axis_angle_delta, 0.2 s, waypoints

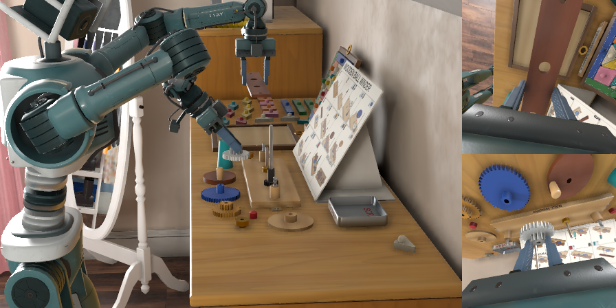R 443 51 1145, 65 -2 -76, 1 100 -1, 25. L 524 417 1231, -1 0 -100, 100 0 -1, 51. Base. Camera 333 -1755 1660, 5 96 -28, 100 -6 -1

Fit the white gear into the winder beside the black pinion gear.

right position: 4.2 1.8 -1.0; rotation: 0.61 -0.28 0.74 0.3; gripper: 0.0
left position: 0.0 0.0 0.0; gripper: 4.1
base: 0.0 0.0 0.0
